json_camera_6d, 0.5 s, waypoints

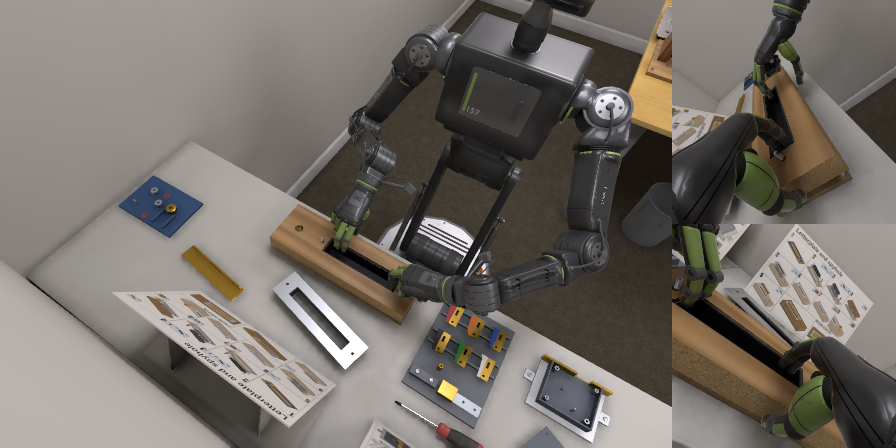R 34 39 1114, -20 75 64, -51 48 -72, 62, tips 15 8 125, 24 86 125, 7 86 125, -10 40 66, -22 40 58. L 178 160 1034, -20 46 86, 81 57 -12, 58, tips 15 -9 125, 23 -84 126, 6 -80 125, -10 -42 60, -22 -40 55. Base. Camera 1007, 3 -56 -83
{"right": {"position": [0.034, 0.039, 1.114], "rotation": [0.839, 0.466, -0.282, -0.507, 0.477, -0.718], "gripper": 0.062, "thumb": [0.015, 0.008, 0.125], "index": [0.024, 0.086, 0.125], "middle": [0.007, 0.086, 0.125], "ring": [-0.010, 0.040, 0.066], "little": [-0.022, 0.040, 0.058]}, "left": {"position": [0.178, 0.160, 1.034], "rotation": [0.549, -0.679, 0.488, 0.812, 0.570, -0.121], "gripper": 0.058, "thumb": [0.015, -0.009, 0.125], "index": [0.023, -0.084, 0.126], "middle": [0.006, -0.080, 0.125], "ring": [-0.010, -0.042, 0.060], "little": [-0.022, -0.040, 0.055]}, "base": [0.000, 0.000, 0.000]}

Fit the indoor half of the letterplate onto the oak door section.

{"right": {"position": [0.032, 0.030, 1.092], "rotation": [0.834, 0.471, -0.287, -0.514, 0.474, -0.715], "gripper": 0.063, "thumb": [0.015, 0.008, 0.125], "index": [0.024, 0.086, 0.125], "middle": [0.007, 0.086, 0.125], "ring": [-0.010, 0.039, 0.066], "little": [-0.021, 0.039, 0.059]}, "left": {"position": [0.181, 0.148, 1.013], "rotation": [0.535, -0.683, 0.498, 0.821, 0.558, -0.117], "gripper": 0.060, "thumb": [0.015, -0.010, 0.124], "index": [0.023, -0.085, 0.126], "middle": [0.006, -0.085, 0.125], "ring": [-0.010, -0.041, 0.064], "little": [-0.021, -0.040, 0.059]}, "base": [0.000, 0.000, 0.000]}
